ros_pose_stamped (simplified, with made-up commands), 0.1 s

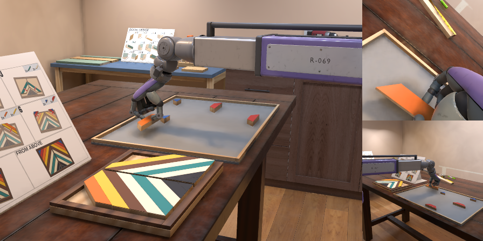R 736 -179 37, -20 1 -98, 98 -4 -20, 4, tips 18 29 106, 19 62 104, 7 33 80, -8 29 72, -16 31 63. Base. Camera 227 983 392, 32 -91 -27, -94 -33 1
pose: {position: {x: 0.7363, y: -0.1794, z: 0.0372}, orientation: {x: -0.717, y: -0.689, z: 0.071, w: 0.074}}
gripper: {position: 0.0037}
thumb: {thumb_x: 0.0184, thumb_y: 0.0290, thumb_z: 0.1055}
index: {index_x: 0.0189, index_y: 0.0623, index_z: 0.1042}
middle: {middle_x: 0.0068, middle_y: 0.0332, middle_z: 0.0799}
ring: {ring_x: -0.0080, ring_y: 0.0294, ring_z: 0.0720}
little: {little_x: -0.0164, little_y: 0.0315, little_z: 0.0627}
base: {forward: 0.0000, left: 0.0000, turn_left: 0.000}

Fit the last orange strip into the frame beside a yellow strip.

pose: {position: {x: 0.7268, y: -0.1561, z: 0.0513}, orientation: {x: -0.740, y: -0.664, z: 0.072, w: 0.079}}
gripper: {position: 0.0000}
thumb: {thumb_x: 0.0187, thumb_y: 0.0379, thumb_z: 0.1005}
index: {index_x: 0.0202, index_y: 0.0542, index_z: 0.1005}
middle: {middle_x: 0.0068, middle_y: 0.0322, middle_z: 0.0760}
ring: {ring_x: -0.0080, ring_y: 0.0284, ring_z: 0.0680}
little: {little_x: -0.0164, little_y: 0.0304, little_z: 0.0587}
base: {forward: -0.0001, left: 0.0002, turn_left: 0.000}
